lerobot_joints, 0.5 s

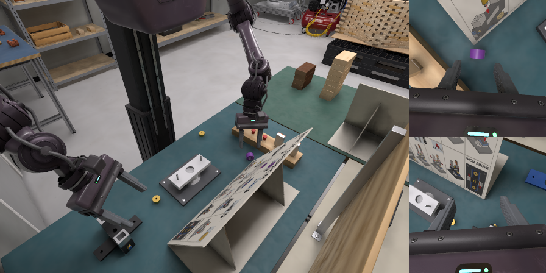R joints -38 113 -47 119 33 3 -103, 290 -376 1009, 49 35 -80, 47 -88 -9, 75. L joints 1 36 -46 98 -32 -45 -146, 344 92 856, 21 -25 -95, -77 -63 0, 55. Torso joints 946. Base. Camera 578 -476 1455, -46 57 -68, 79 61 -2
{"right_j1.pos": -38.0, "right_j2.pos": 113.0, "right_j3.pos": -47.2, "right_j4.pos": 118.9, "right_j5.pos": 32.5, "right_j6.pos": 2.5, "right_j7.pos": -103.0, "right_grip.pos": 68, "left_j1.pos": 0.6, "left_j2.pos": 35.6, "left_j3.pos": -46.4, "left_j4.pos": 97.5, "left_j5.pos": -32.2, "left_j6.pos": -45.0, "left_j7.pos": -146.3, "left_grip.pos": 50, "t1.pos": 945.7, "forward.pos": 0.0, "left.pos": 0.0, "turn_left.pos": 0.0}

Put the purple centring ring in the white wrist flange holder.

{"right_j1.pos": -38.0, "right_j2.pos": 113.0, "right_j3.pos": -47.2, "right_j4.pos": 118.9, "right_j5.pos": 32.5, "right_j6.pos": 2.5, "right_j7.pos": -103.0, "right_grip.pos": 68, "left_j1.pos": 2.9, "left_j2.pos": 32.4, "left_j3.pos": -49.6, "left_j4.pos": 90.2, "left_j5.pos": -28.0, "left_j6.pos": -42.2, "left_j7.pos": -149.9, "left_grip.pos": 50, "t1.pos": 945.7, "forward.pos": 0.0, "left.pos": 0.0, "turn_left.pos": 0.0}
